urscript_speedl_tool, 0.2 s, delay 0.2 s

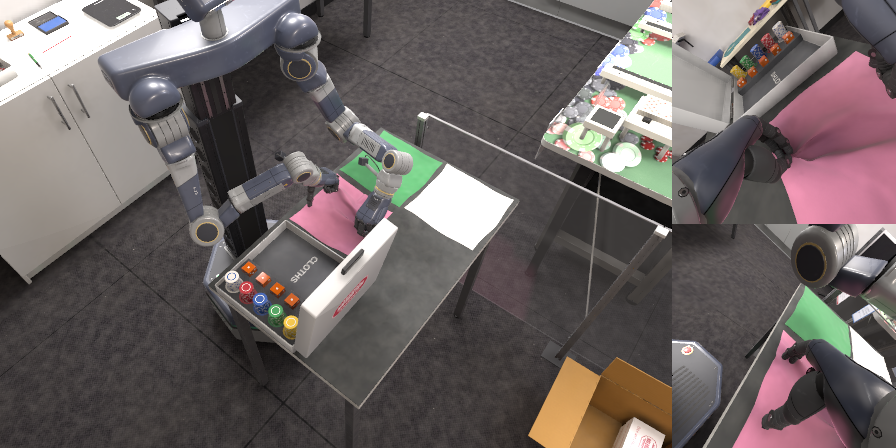R -73 1260 1067, -5 100 -6, 65 7 76, 89, tips 15 -5 125, 24 98 125, 6 100 125, -10 40 66, -21 39 60. L 67 1269 935, 0 100 -1, 65 1 76, 0, tips 16 -46 121, 23 -59 125, 5 -56 124, -10 -43 56, -22 -42 51. Base. Camera 1284, -2 80 60, 100 2 0

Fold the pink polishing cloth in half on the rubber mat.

speedl(in_tool([-0.001, -0.005, 0.019, -0.16, -0.01, 0.00]), a=5) # right
rq_move(21) # right
set_thumb([0.000, 0.000, 0.000]) # right
set_index([0.000, 0.000, 0.000]) # right
set_middle([0.000, 0.000, 0.000]) # right
set_ring([0.000, 0.000, 0.000]) # right
set_little([0.000, 0.000, 0.000]) # right
speedl(in_tool([0.000, 0.000, 0.000, 0.00, 0.00, 0.00]), a=5) # left
rq_move(255) # left
set_thumb([0.000, 0.000, 0.000]) # left
set_index([0.000, 0.000, 0.000]) # left
set_middle([0.000, 0.000, 0.000]) # left
set_ring([0.000, 0.000, 0.000]) # left
set_little([0.000, 0.000, 0.000]) # left
set_base([0.000, 0.000, 0.00])
